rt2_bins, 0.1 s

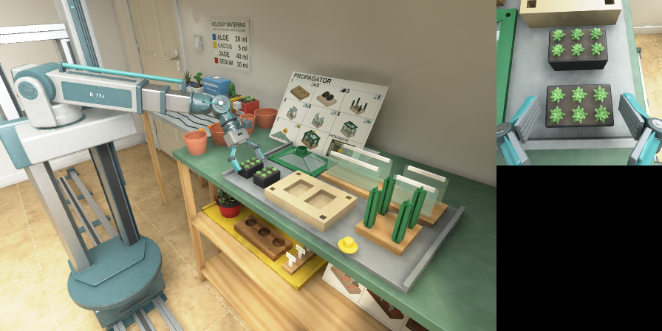R 559 435 864, 64 0 -77, 1 -100 0, 96. Base. Camera 1199 -114 1343, -67 56 -49, 66 75 -4

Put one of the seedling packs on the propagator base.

0 128 128 128 128 128 128 106 128 128 128
